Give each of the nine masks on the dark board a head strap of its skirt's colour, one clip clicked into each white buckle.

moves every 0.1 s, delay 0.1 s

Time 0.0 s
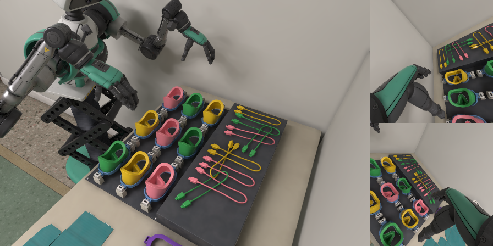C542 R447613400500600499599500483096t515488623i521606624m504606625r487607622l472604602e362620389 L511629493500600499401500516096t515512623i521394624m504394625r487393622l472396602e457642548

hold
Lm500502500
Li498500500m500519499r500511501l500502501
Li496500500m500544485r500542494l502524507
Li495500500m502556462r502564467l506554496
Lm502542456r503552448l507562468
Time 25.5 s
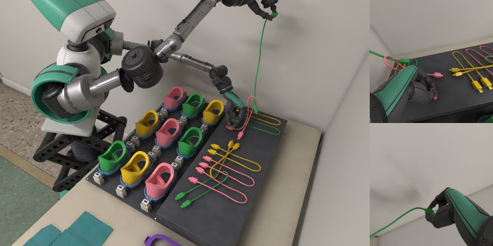C542 R572576475573568490558447561002t515535624i516560626m506545563r490543556l478542551e468593414 L547676445483588456407501537000t515462624i516443626m506456574r490460566l479461559e468639530

R499490503502498496500 Lt494504501
R498481505503496492500
R497473507504495490500
R495468509506494488500e497493494
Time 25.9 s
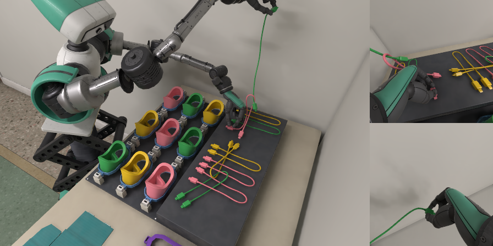C542 R571568477579561496550440562002t515535624i516560626m506545563r490543556l478542551e468593412 L547676445483588456407501537000t515462624i516443626m506456574r490460566l479461559e468639530

R495466510506494487500e496493495
R496467509506494487500e498498497
R496467509506494487500e500499501 Lt494505501
R497469509506494487500
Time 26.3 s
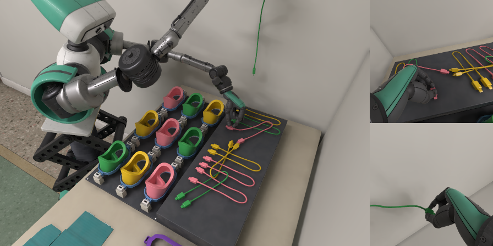C542 R569554482588546507533427560002t516535624i516560626m506545563r490543556l478542551e467591411 L547676445483588456407501537000t515462624i516443626m506456574r490460566l479461559e468639530

R497470509505494488500
R498477506504495491500
R499484504503497493500
R501493502
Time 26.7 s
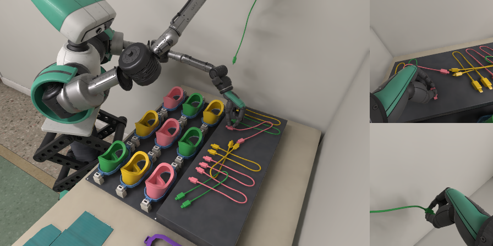C542 R567544485593533516519421558002t516535624i516560626m506545563r490543556l478542551e467591413 L547676445483588456407501537000t515462624i516443626m506456574r490460566l479461559e468639530

hold
R502501500
R502501499500499500500
Lt494506500
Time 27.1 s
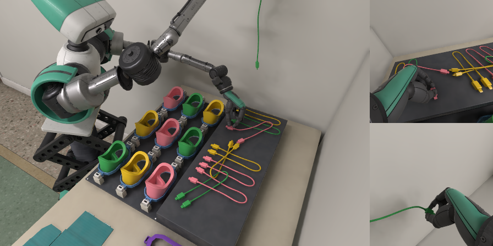C542 R567543486593532517517420558002t516535624i516560626m506545563r490543556l478542551e467591413 L547676445483588456407501537000t515462624i516443626m506456574r490460566l479461559e468639530

hold
hold
hold
hold
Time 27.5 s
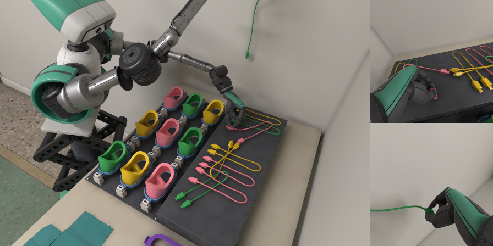C542 R567543485593532517517420558002t516535624i516560626m506545563r490543556l478542551e467591413 L548676445483588456407501537000t515463624i516443626m506456574r490460566l479461559e468639530

Lt494505501
hold
hold
hold
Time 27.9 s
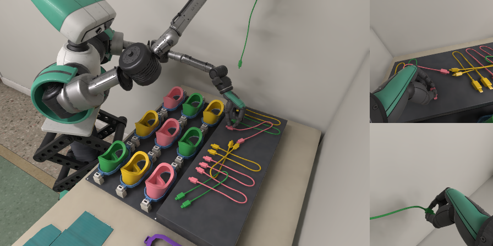C542 R567543485593532517517420558002t516535624i516560626m506545563r490543556l478542551e467591413 L547676445483588456407501537000t515463624i516443626m506456574r490460566l479461559e468639530

Lt495504502
hold
hold
hold
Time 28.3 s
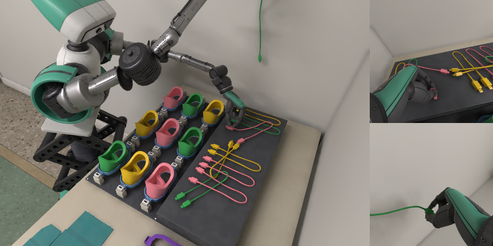C542 R567543486593532517517420558002t516535624i516560626m506545563r490543556l478542551e467591413 L547676446483588456407501537000t515462625i516443626m506456574r490460566l479461559e468639530

hold
hold
hold
Lt495505500
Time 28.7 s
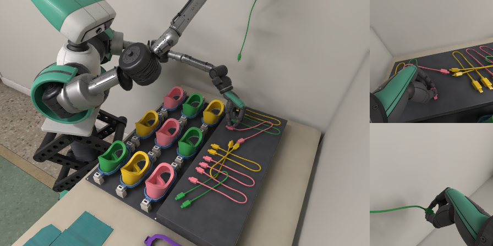C542 R567543486593532517517420558002t516535624i516560626m506545563r490543556l478542551e467591413 L548676446483588456407501537000t515462625i516443626m506456574r490460566l479461559e468639530

Lt495506500
hold
hold
hold
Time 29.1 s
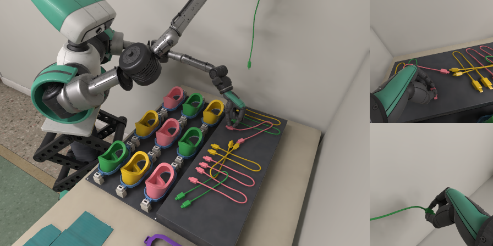C542 R567543485593532517517420558002t516535624i516560626m506545563r490543556l478542551e467591413 L548676445483588456407501537000t516463624i516443626m506456574r490460566l479461559e468639530

hold
hold
hold
hold
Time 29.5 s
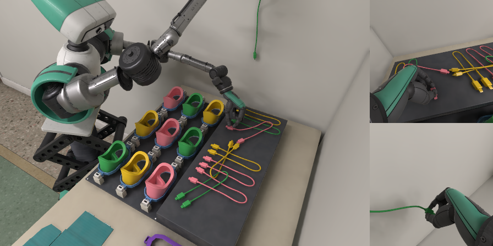C542 R567543486593532517517420558002t516535624i516560626m506545563r490543556l478542551e467591413 L548676445483588456407501537000t516463624i516443626m506456574r490460566l479461559e468639530

Lt495505502
hold
hold
Lt495505501
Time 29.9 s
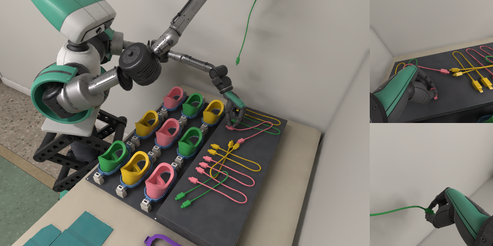C542 R567543486593532517517420558002t516535624i516560626m506545563r490543556l478542551e467591413 L548676446483588456407501537000t516462625i516443626m506456574r490460566l479461559e468639530

hold
hold
hold
hold
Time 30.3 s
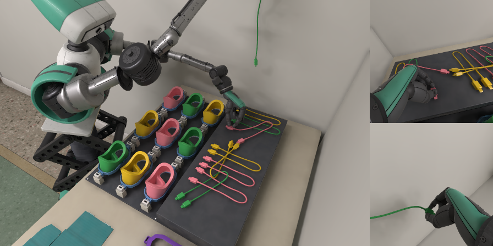C542 R567543486593532517517420558002t516535624i516560626m506545563r490543556l478542551e467591413 L548676446483588456407501537000t516462625i516443626m506456574r490460566l479461559e468639530

hold
hold
Lt495506501
hold
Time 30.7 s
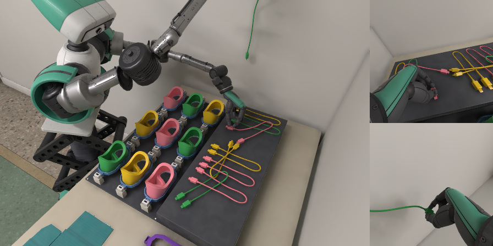C542 R567543486593532517517420558002t516535624i516560626m506545563r490543556l478542551e467591413 L548676446483588456407501537000t516462625i516443626m506456574r490460566l479461559e468639530

hold
hold
hold
hold
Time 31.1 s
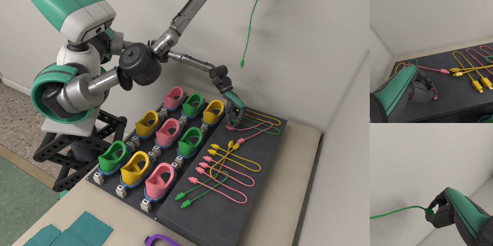C542 R567543486593532517517420558002t516535624i516560626m506545563r490543556l478542551e467591413 L548676446483588456407501537000t516462625i516443626m506456574r490460566l479461559e468639530

hold
hold
hold
hold
